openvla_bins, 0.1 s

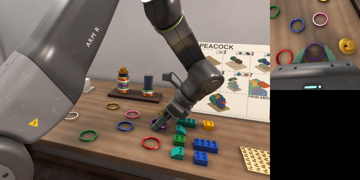R 82 113 633, -53 66 53, 45 -31 84, 55. Base. Camera 344, 2 -94 -35

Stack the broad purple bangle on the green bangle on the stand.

128 124 127 128 128 128 116 128 128 128
